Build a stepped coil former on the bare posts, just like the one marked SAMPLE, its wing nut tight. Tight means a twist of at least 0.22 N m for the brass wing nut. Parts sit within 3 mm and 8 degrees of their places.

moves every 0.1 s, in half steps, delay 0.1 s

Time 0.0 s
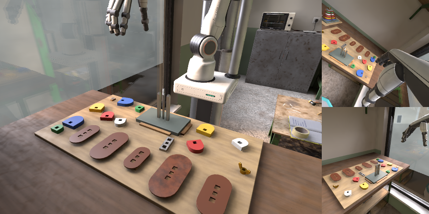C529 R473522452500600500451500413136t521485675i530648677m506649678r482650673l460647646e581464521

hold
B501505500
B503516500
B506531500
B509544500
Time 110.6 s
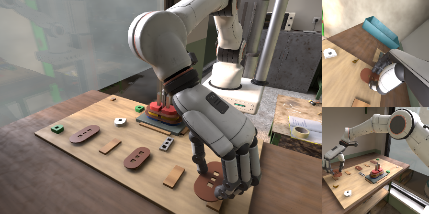C529 R531576322502600499582498442035t520537677i530592679m505596678r482588672l461592655e549496424

R474426570500542500500
R472424580500548500500
R470426587500550500500
R467438595502554499500
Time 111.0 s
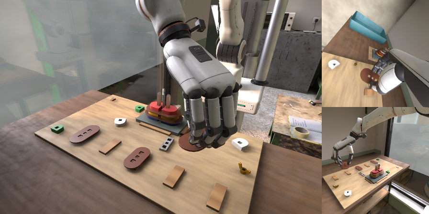C529 R525560337501600498558497418035t520537677i530592679m505596678r482588672l461592655e555476443

R461452603503560501500
R462472605503562501500
R462488605503562501500
R462498605503562501500
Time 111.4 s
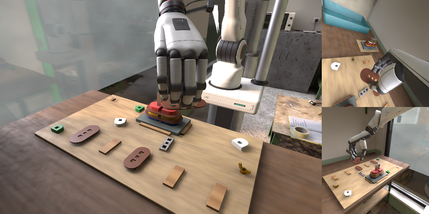C529 R516552360501600497515497401035t520537677i530592679m505596678r482588672l461592655e568463467

R460498606503562501500
R463498603503560501500
R465498596505556502500
R472498576505544502500
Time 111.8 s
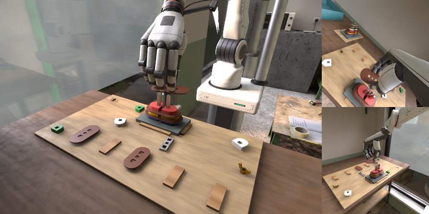C529 R507552385500600497462497407035t520537677i530592679m505596678r482588672l461592655e586460487

R481500550503530503500
R489508526505516502500
R495514509
R498512501
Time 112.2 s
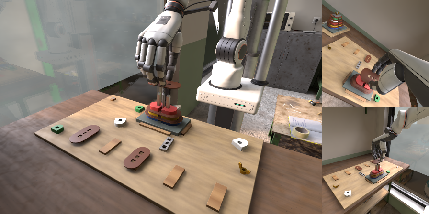C529 R504553392500600498449498414035t520537677i530592679m505596678r482588672l461592655e590460491

hold
hold
hold
hold
